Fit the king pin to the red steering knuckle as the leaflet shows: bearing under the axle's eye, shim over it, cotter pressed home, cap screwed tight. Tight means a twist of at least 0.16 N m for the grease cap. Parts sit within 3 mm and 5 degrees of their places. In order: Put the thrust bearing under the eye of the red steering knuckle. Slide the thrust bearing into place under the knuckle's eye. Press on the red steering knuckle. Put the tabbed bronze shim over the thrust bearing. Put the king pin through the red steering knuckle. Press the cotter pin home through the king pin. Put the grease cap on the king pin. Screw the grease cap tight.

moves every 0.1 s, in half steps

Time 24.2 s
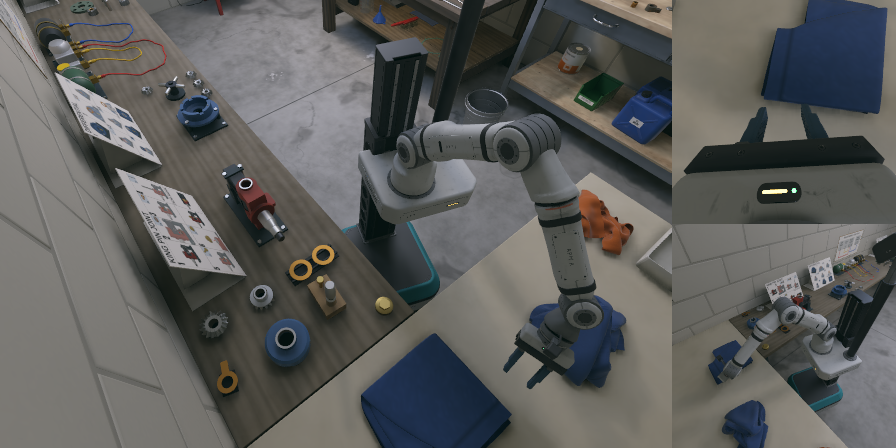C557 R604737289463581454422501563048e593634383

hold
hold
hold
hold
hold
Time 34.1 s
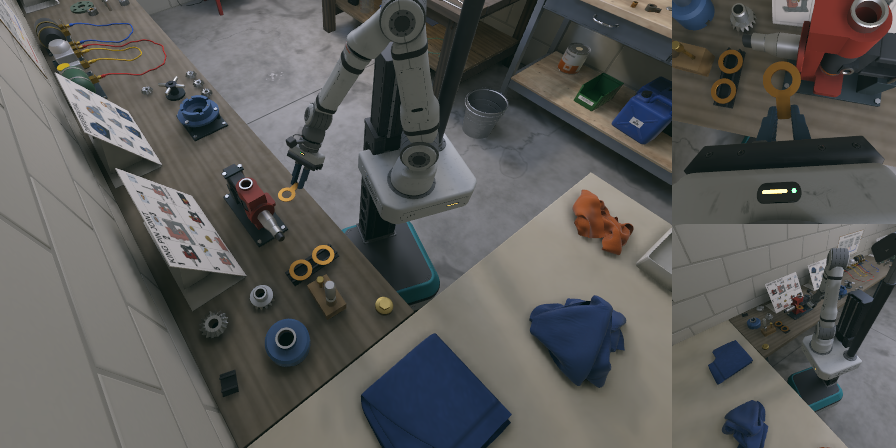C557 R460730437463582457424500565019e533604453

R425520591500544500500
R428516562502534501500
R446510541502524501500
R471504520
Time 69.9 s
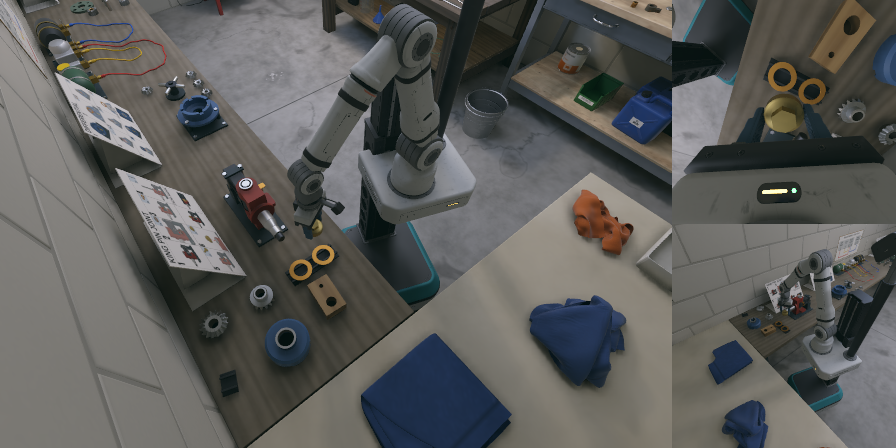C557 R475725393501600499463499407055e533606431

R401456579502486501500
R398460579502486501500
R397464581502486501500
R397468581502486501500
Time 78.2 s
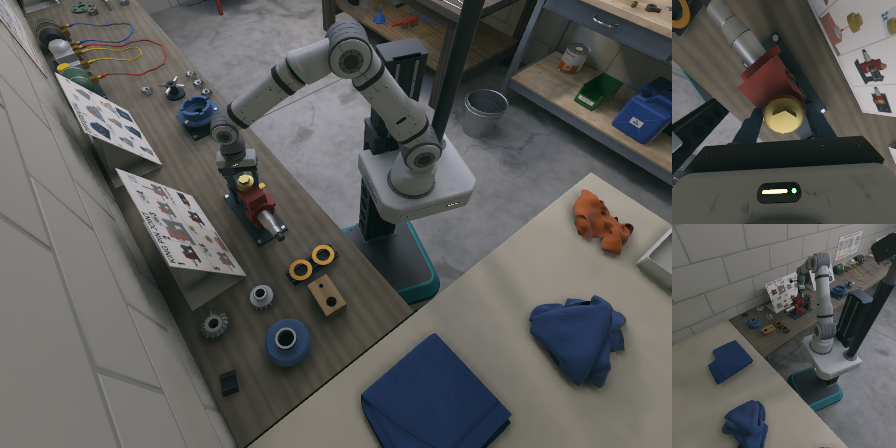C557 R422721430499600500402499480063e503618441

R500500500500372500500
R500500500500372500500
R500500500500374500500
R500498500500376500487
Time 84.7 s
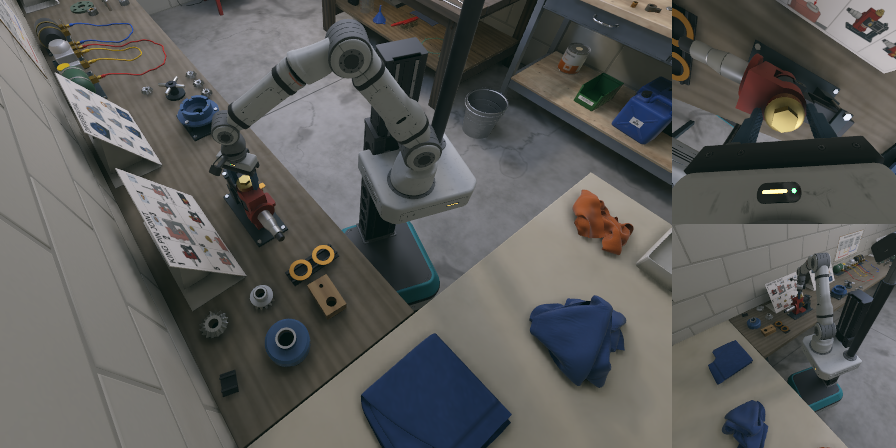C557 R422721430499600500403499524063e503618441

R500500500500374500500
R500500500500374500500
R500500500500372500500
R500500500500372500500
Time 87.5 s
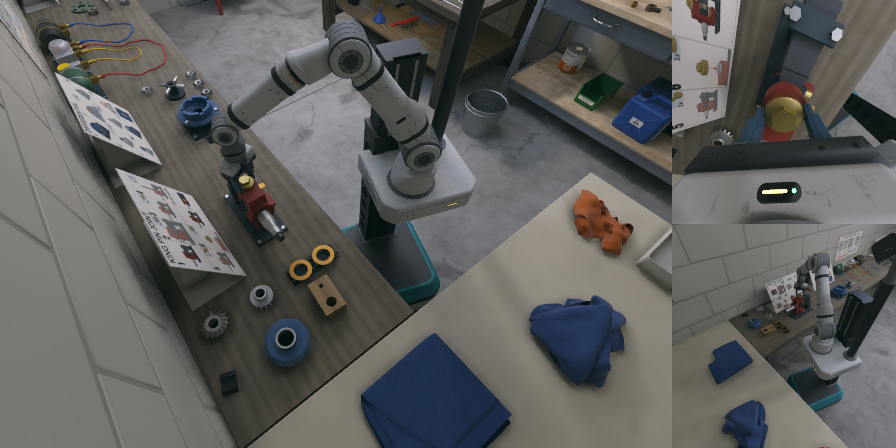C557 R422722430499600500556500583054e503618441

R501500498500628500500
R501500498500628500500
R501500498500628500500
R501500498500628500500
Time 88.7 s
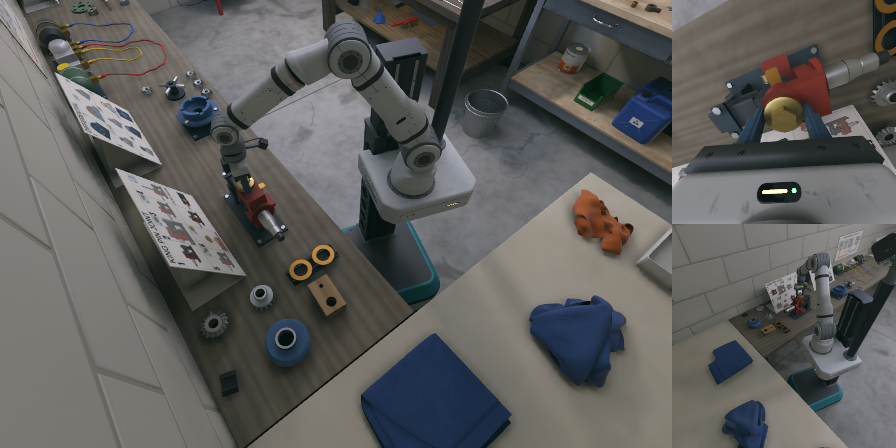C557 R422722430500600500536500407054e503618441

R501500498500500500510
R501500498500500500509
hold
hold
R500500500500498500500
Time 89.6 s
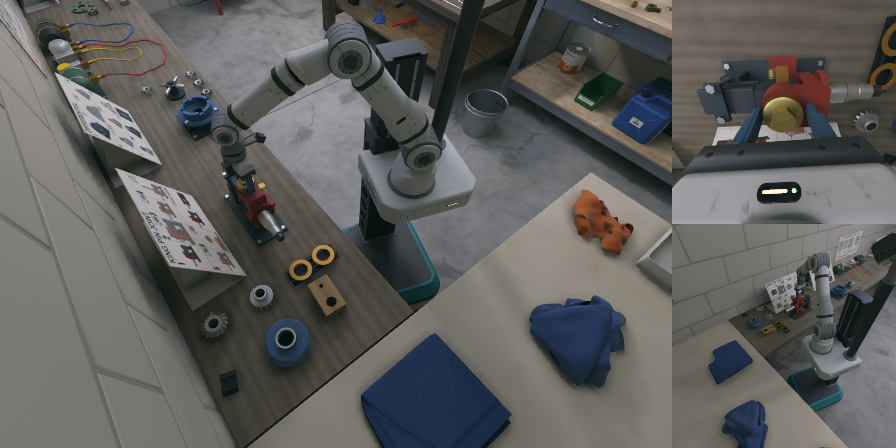C557 R422722430500600500571500429063e503618441

R500500500500394500500
R500498500500392500500
R500498500500394500500
R500500500500396500486
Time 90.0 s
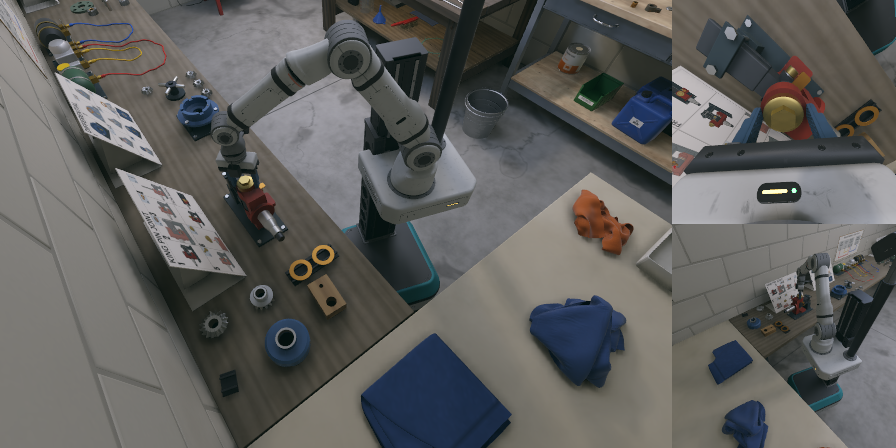C557 R422722430500600500600500497063e503618441

R500500500498428499500
R500500500498468499500
hold
hold
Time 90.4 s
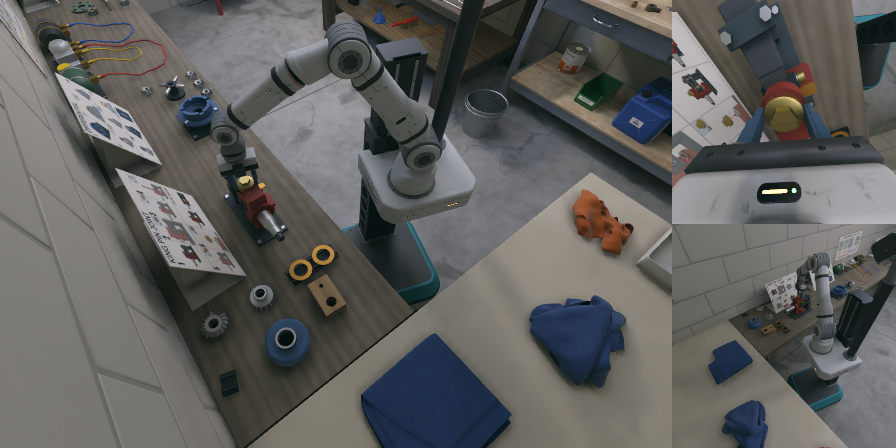C557 R422722430500600500596500529054e503618441

hold
R500500500500502500493
R500500500500530500504
R500500500500568500500
R500500500500592500500
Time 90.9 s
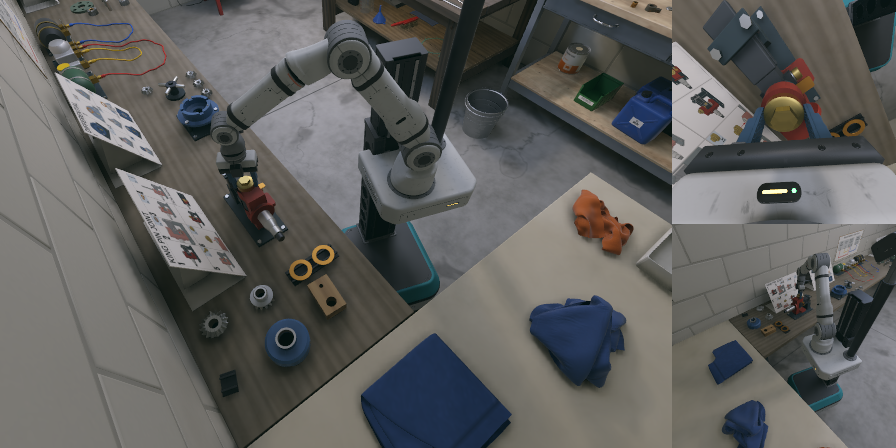C557 R422722430500600500600500499054e503618441

R500500500500596500500
R500500500500596500500
R500500500500596500500
R502500501500586500500
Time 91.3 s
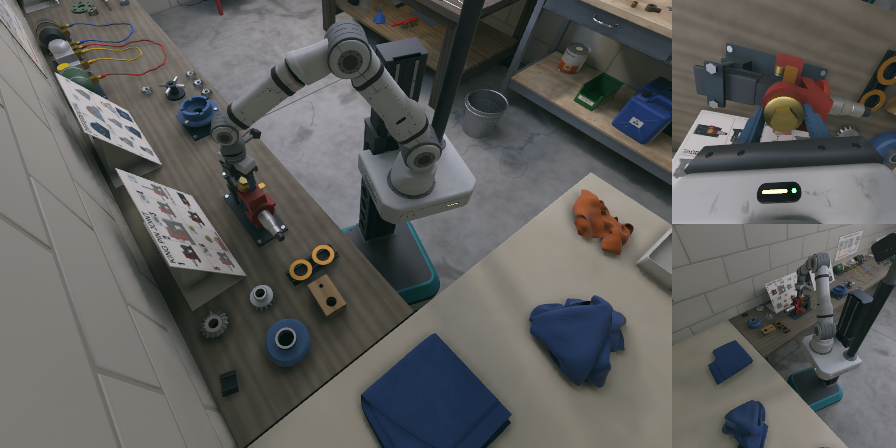C557 R422722430499600499577500437054e503618441

R503500500500572500500
R503500500500562500500
R503500500500558500500
R503500500500546500500
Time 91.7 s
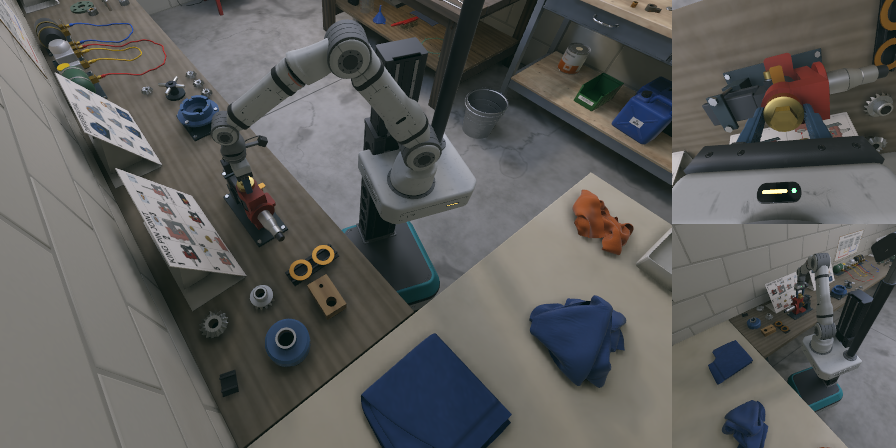C557 R422722430499600499544500410055e503618441

R503500500501530498500
hold
R500500497500506500500
hold
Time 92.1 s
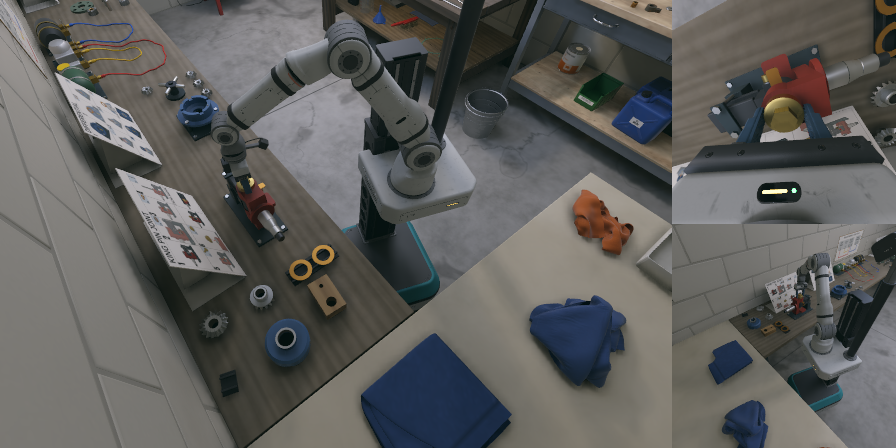C557 R422722430499600500537500407055e503618441

hold
R500500497500502500511
hold
hold
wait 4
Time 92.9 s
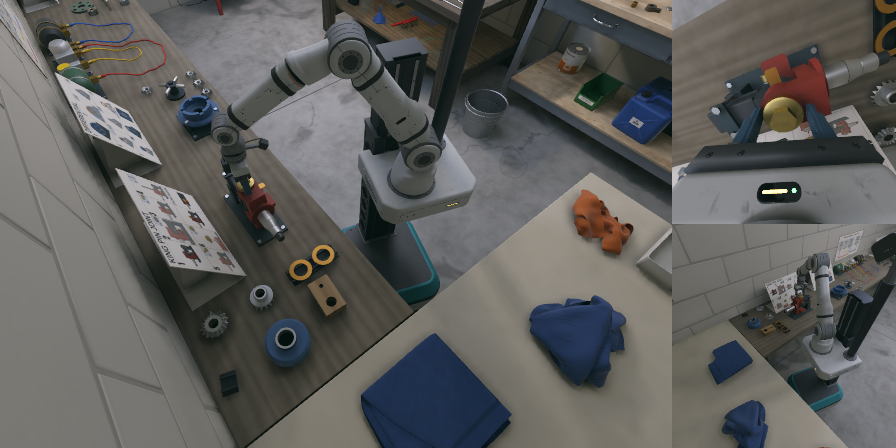C557 R422722430499600500536500407066e503618441

hold
R499490502500500500514
R500470500
R504446501
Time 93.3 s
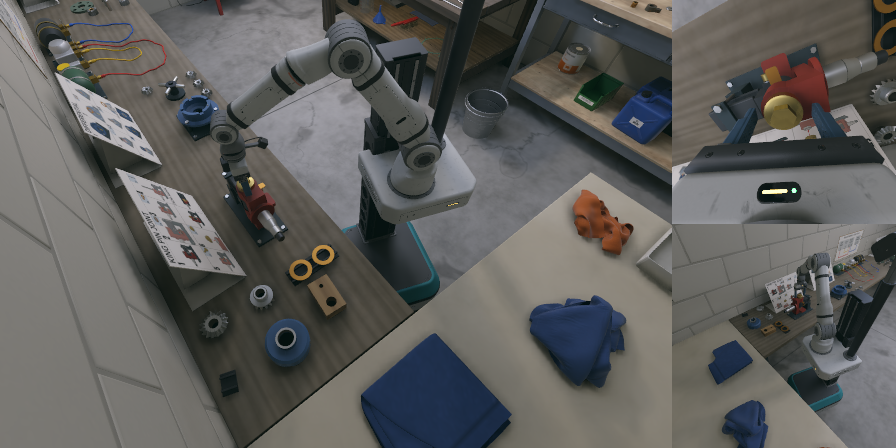C557 R422720430499600500536500407080e504618441

R519430502
R535426505
R556434510
R572446513
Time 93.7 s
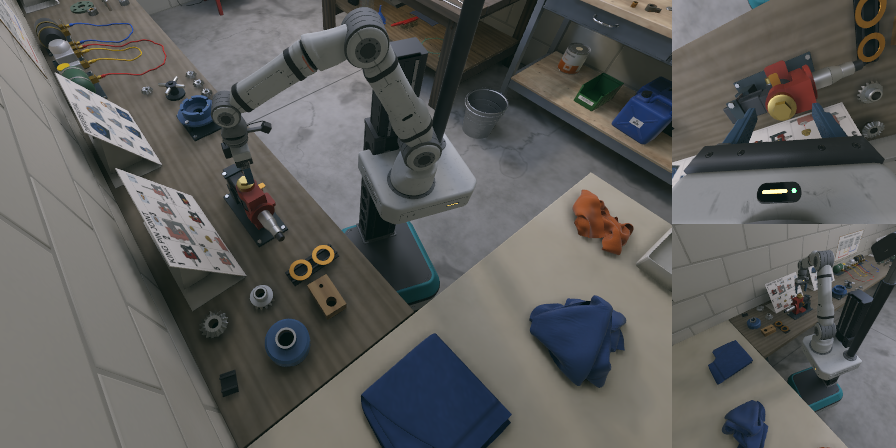C557 R429706431499600500536500407080e514612443

R577456514
R569464511
R550474508
R532484506
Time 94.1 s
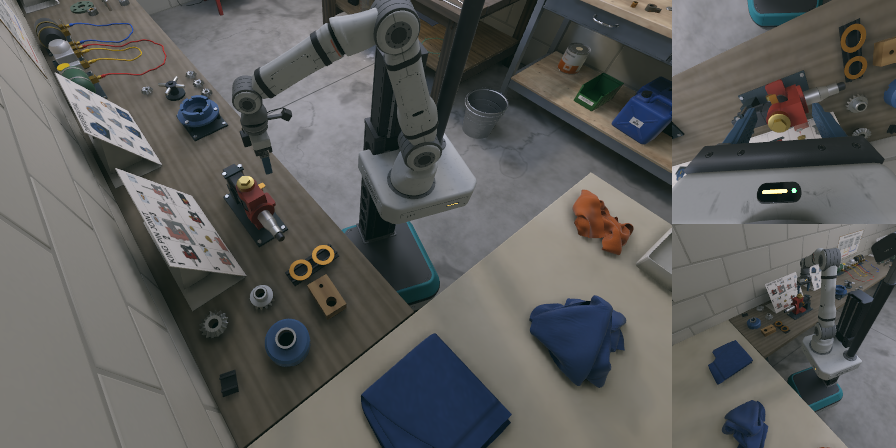C557 R443698433499600500536500407080e529606445

R514492501
hold
R500500500
hold
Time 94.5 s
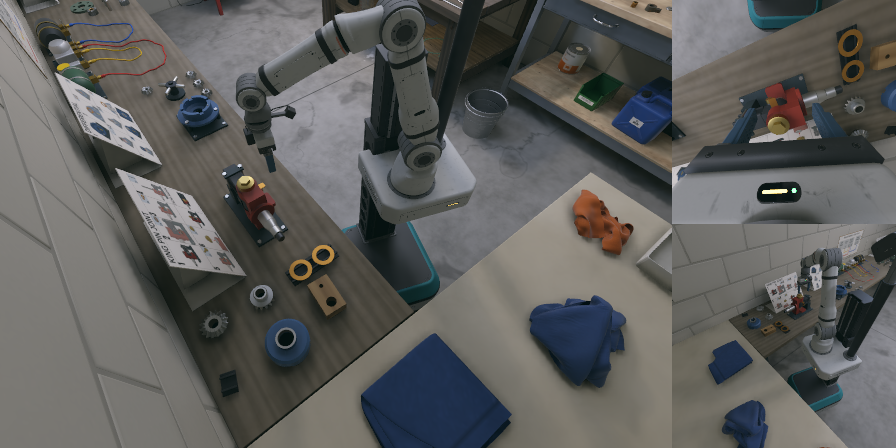C557 R444697433499600500536500407080e531605445

hold
hold
hold
hold
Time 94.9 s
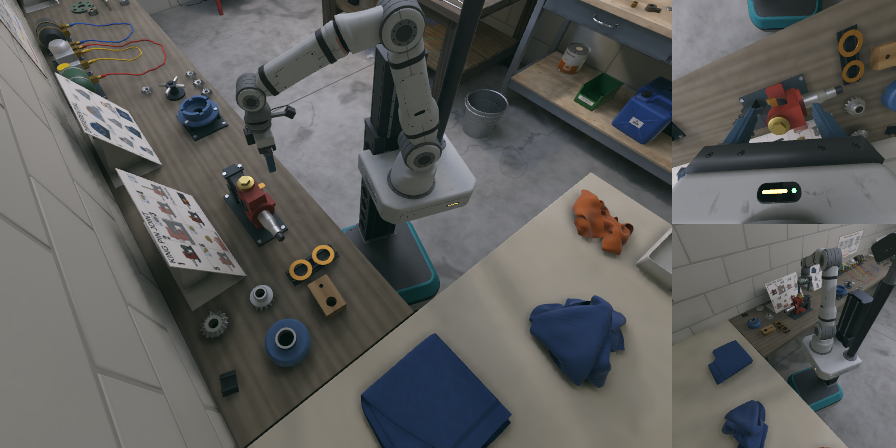C557 R444697433499600500536500407080e530605445

hold
hold
hold
hold
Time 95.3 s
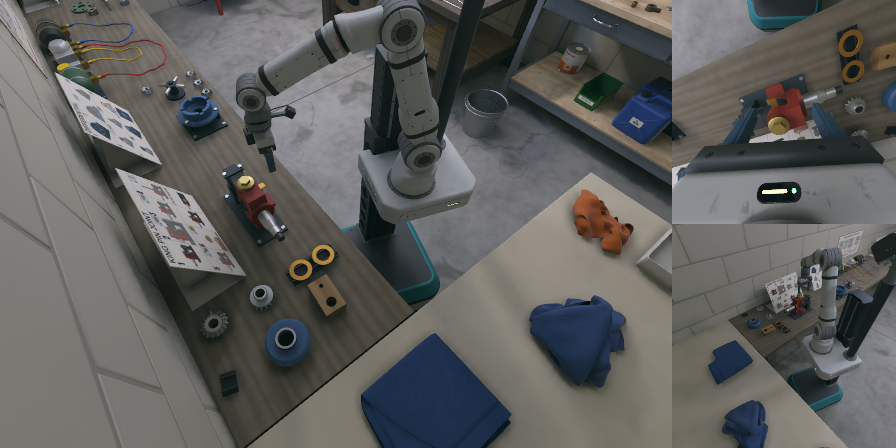C557 R444697433499600500536500407080e530605445

done
